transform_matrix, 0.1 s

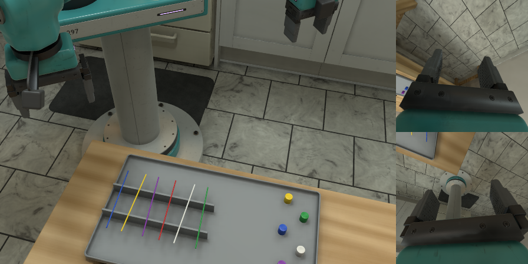R 625 -214 189, 0 0 -100, 0 -100 0, 94. L 528 320 130, 0 0 -100, -6 100 0, 66. Camera 1148 -158 659, -61 22 -76, 34 94 0
right matrix: 1.000 0.000 0.001 0.625 0.000 -1.000 0.000 -0.214 0.001 0.000 -1.000 0.189; gripper: 0.094
left matrix: -0.998 -0.062 0.001 0.528 -0.062 0.998 -0.001 0.320 -0.001 -0.001 -1.000 0.130; gripper: 0.066

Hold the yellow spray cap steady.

right matrix: 1.000 0.000 0.000 0.625 0.000 -1.000 0.000 -0.214 0.000 0.000 -1.000 0.189
left matrix: -0.983 -0.183 0.001 0.561 -0.183 0.983 0.000 0.289 -0.001 -0.001 -1.000 0.120; gripper: 0.026
